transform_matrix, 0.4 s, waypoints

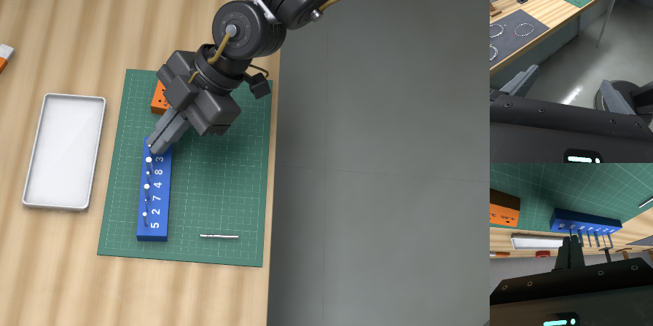R 455 -733 53, 65 -10 -75, 13 99 -1, 2. L 530 80 189, -2 -83 -56, -96 17 -20, 110. Camera 765 -274 1015, -35 -33 -88, -75 66 5
right matrix: -0.745 0.132 0.654 0.455 0.090 0.991 -0.097 -0.733 -0.661 -0.013 -0.750 0.053; gripper: 0.002
left matrix: -0.263 -0.964 -0.025 0.530 -0.534 0.167 -0.829 0.080 0.803 -0.205 -0.559 0.189; gripper: 0.110

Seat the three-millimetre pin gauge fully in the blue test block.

right matrix: -0.745 0.132 0.654 0.455 0.090 0.991 -0.097 -0.733 -0.661 -0.013 -0.750 0.050; gripper: 0.009
